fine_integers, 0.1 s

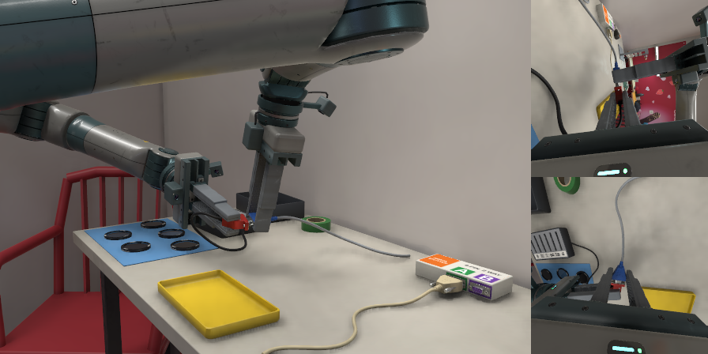R 617 -112 864, -2 26 -97, -36 -90 -23, 31. L 575 -92 861, -11 -97 -21, -5 -21 98, 15. Camera 75 -759 1082, 64 75 -17, 76 -65 0
61736,-11213,86424,-28407,5208,935,3075,57473,-9194,86140,17801,-1175,-615,1465

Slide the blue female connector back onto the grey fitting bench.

61714,-11224,86367,-28319,5084,1669,0,57659,-9276,86134,17806,-1169,-623,85
